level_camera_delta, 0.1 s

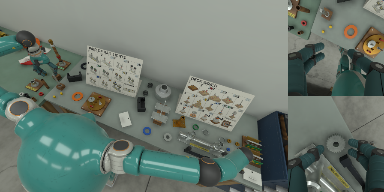R 540 914 148, 1 100 0, -78 1 -63, 49, tips 0 -33 145, 12 33 146, -12 33 146. L -512 691 598, 0 100 1, 100 0 6, 48, tips 0 33 146, 12 -32 147, -12 -32 146. Base. Camera 954, 7 83 56, 100 -9 0

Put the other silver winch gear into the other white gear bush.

R500516500500499500496t500503500i500498500m500498500 L500500500500500500501t500501500i500500500m500501500 B500500500
